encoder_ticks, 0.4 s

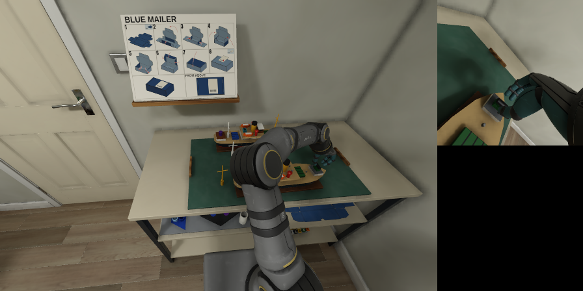R joints -28 43 -76 100 19 41 42, 434 -301 121, 1 -1 -100, 6 -100 1, 24, tips 13 21 105, 18 58 105, 4 58 105. Torso joints 469. Base. Head -5 44. Camera 22 152 646, 72 -6 -69, -8 -100 0
1735,2535,1186,3191,2263,2511,2524,24,13,21,105,18,58,105,4,58,105,469,0,0,2048,1995,2543

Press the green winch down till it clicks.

1753,2535,1196,3179,2264,2522,2515,10,13,30,105,18,52,105,4,51,105,469,0,0,2048,1994,2543
